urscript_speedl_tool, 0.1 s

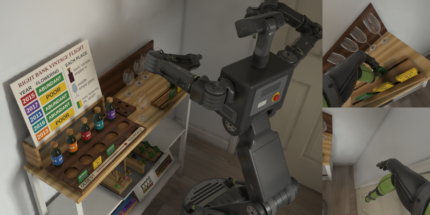R 501 925 1744, 0 100 0, -35 0 94, 96, tips 15 -12 123, 21 106 124, 4 106 125, -13 107 122, -28 104 102. L 114 1200 1642, -6 100 4, 80 7 -60, 1, tips 15 -39 124, 23 -55 125, 7 -55 125, -10 -40 63, -21 -40 57. Base. Camera 1256, 3 65 76, 100 -4 0

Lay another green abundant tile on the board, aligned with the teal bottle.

speedl(in_tool([0.000, 0.000, 0.000, 0.00, 0.00, 0.00]), a=5) # right
rq_move(0) # right
set_thumb([0.000, 0.000, 0.000]) # right
set_index([0.000, 0.000, 0.000]) # right
set_middle([0.000, 0.000, 0.000]) # right
set_ring([0.000, 0.000, 0.000]) # right
set_little([0.000, 0.000, 0.000]) # right
speedl(in_tool([-0.004, 0.003, 0.001, 0.00, 0.00, 0.00]), a=5) # left
rq_move(255) # left
set_thumb([0.000, 0.000, 0.000]) # left
set_index([0.000, 0.000, 0.000]) # left
set_middle([0.000, 0.000, 0.000]) # left
set_ring([0.000, 0.000, -0.015]) # left
set_little([-0.002, 0.001, -0.010]) # left
set_base([0.000, 0.000, 0.00])
